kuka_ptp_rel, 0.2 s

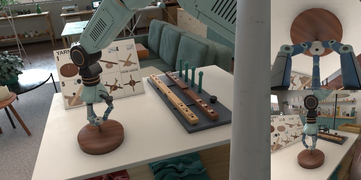R joints -42 46 80 -7 47 -46, 422 401 94, 0 1 -100, -3 100 1, 32, tips 0 -21 146, 22 13 146, -22 14 146. Torso joints 268. Base. Camera -224 371 531, 87 -16 -47, -23 -97 -9

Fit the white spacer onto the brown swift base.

PTP_REL {A1 0.04, A2 0.36, A3 0.11, A4 -0.04, A5 -0.47, A6 0.02}
GRIP(16.6)
